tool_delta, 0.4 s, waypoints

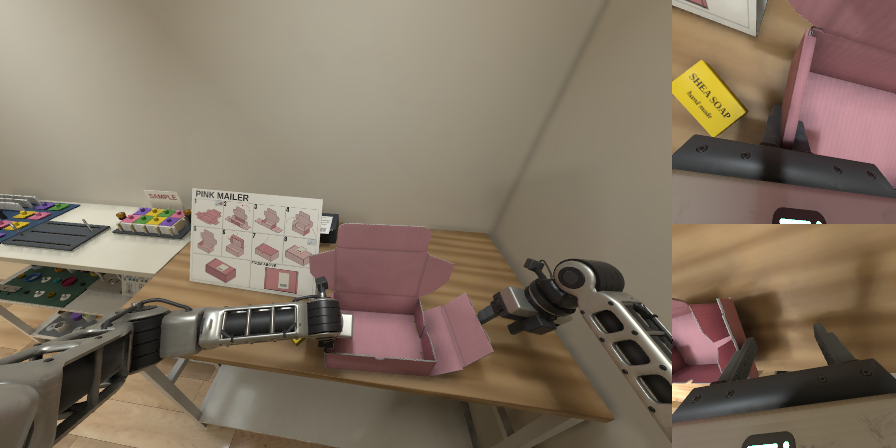R 366 481 289, -20 96 20, 97 22 -8, 80. L -15 554 321, 3 90 43, 100 0 -8, 9. Base. Camera 574, 0 57 82, 100 0 0

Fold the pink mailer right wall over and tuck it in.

R498459514519505504500 L493498514501502501491 B500500500
